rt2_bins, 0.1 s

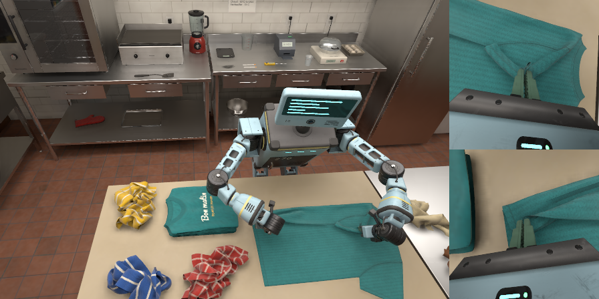R 436 -227 856, -60 -1 -80, -1 100 -1, 3. L 536 229 881, -61 0 -79, 0 100 1, 4. Base. Camera 1173 -527 2004, -74 10 -67, 11 99 3

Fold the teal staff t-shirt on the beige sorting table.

0 126 128 127 128 129 128 255 128 128 125 128 128 128 240 128 128 128
